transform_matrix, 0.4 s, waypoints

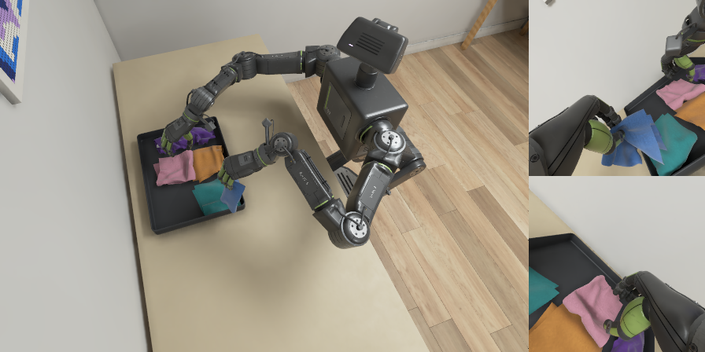R 666 -95 883, 13 3 -99, 98 18 13, 48, tips 15 15 125, 21 78 126, 4 79 125, -13 79 122, -27 81 109. L 537 139 979, 34 -4 -94, -93 10 -34, 1, tips 16 -40 122, 22 -55 125, 4 -56 125, -13 -50 122, -27 -53 110. Base. Camera 610 660 1835, -18 -49 -85, -94 33 0
right matrix: -0.178 0.976 0.128 0.666 0.984 0.176 0.027 -0.095 0.004 0.130 -0.991 0.883; gripper: 0.048; thumb: 0.015 0.015 0.125; index: 0.021 0.078 0.126; middle: 0.004 0.079 0.125; ring: -0.013 0.079 0.122; little: -0.027 0.081 0.109
left matrix: -0.108 -0.933 0.342 0.537 -0.994 0.099 -0.044 0.139 0.007 -0.345 -0.939 0.979; gripper: 0.001; thumb: 0.016 -0.040 0.122; index: 0.022 -0.055 0.125; middle: 0.004 -0.056 0.125; ring: -0.013 -0.050 0.122; little: -0.027 -0.053 0.110
base: 0.000 0.000 0.000

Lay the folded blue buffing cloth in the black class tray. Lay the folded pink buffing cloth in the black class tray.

right matrix: -0.155 0.984 0.088 0.681 0.988 0.153 0.020 -0.083 0.006 0.090 -0.996 0.876; gripper: 0.066; thumb: 0.015 0.006 0.125; index: 0.021 0.087 0.126; middle: 0.004 0.088 0.125; ring: -0.013 0.088 0.122; little: -0.027 0.089 0.109
left matrix: -0.108 -0.933 0.342 0.537 -0.994 0.099 -0.044 0.139 0.007 -0.345 -0.939 0.980; gripper: 0.000; thumb: 0.017 -0.051 0.118; index: 0.021 -0.047 0.122; middle: 0.005 -0.052 0.123; little: -0.027 -0.054 0.110
